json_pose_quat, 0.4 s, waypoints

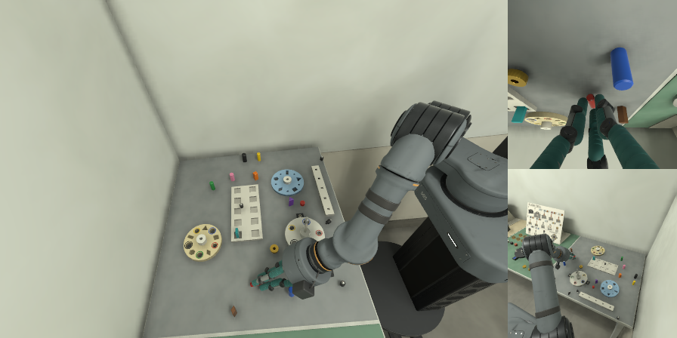R 628 136 31, 67 -3 -74, -49 74 -47, 15. Base. Camera 597 338 711, 3 -67 -74, -100 5 -9
{"arm": {"position": [0.628, 0.136, 0.031], "rotation": [0.329, -0.334, 0.872, -0.141], "gripper": 0.015}, "base": [0.000, 0.000, 0.000]}

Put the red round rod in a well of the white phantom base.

{"arm": {"position": [0.624, 0.131, 0.038], "rotation": [0.245, -0.442, 0.837, -0.210], "gripper": 0.009}}
